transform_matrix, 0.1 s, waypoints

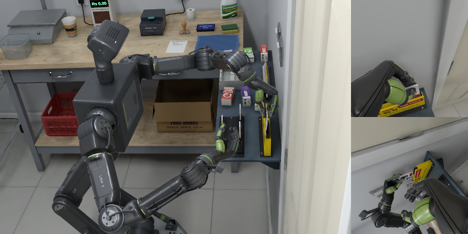R 501 -143 207, 5 84 54, 62 40 -68, 27, tips 15 26 125, 24 68 126, 7 67 126, -10 40 66, -21 39 59. L 625 -2 178, 7 -40 -91, -98 -18 1, 0, tips 15 -37 124, 24 -52 126, 7 -52 125, -10 -42 57, -22 -42 52. Base. Camera 707 -1403 1188, -24 78 -58, 97 22 -10
right matrix: 0.783 0.619 0.051 0.501 -0.367 0.396 0.842 -0.143 0.501 -0.678 0.538 0.207; gripper: 0.027; thumb: 0.015 0.026 0.125; index: 0.024 0.068 0.126; middle: 0.007 0.067 0.126; ring: -0.010 0.040 0.066; little: -0.021 0.039 0.059
left matrix: 0.168 -0.983 0.069 0.625 -0.897 -0.181 -0.402 -0.002 0.408 0.005 -0.913 0.178; gripper: 0.000; thumb: 0.015 -0.037 0.124; index: 0.024 -0.052 0.126; middle: 0.007 -0.052 0.125; ring: -0.010 -0.042 0.057; little: -0.022 -0.042 0.052
base: 0.000 0.000 0.000

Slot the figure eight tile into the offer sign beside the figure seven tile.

right matrix: 0.783 0.621 0.050 0.501 -0.365 0.394 0.844 -0.142 0.504 -0.678 0.535 0.207; gripper: 0.028; thumb: 0.015 0.025 0.125; index: 0.024 0.068 0.127; ring: -0.010 0.041 0.065
left matrix: 0.168 -0.983 0.077 0.627 -0.895 -0.185 -0.406 -0.001 0.414 0.000 -0.910 0.178; thumb: 0.016 -0.048 0.121; index: 0.022 -0.047 0.124; middle: 0.006 -0.047 0.123; ring: -0.011 -0.042 0.057; little: -0.022 -0.042 0.051
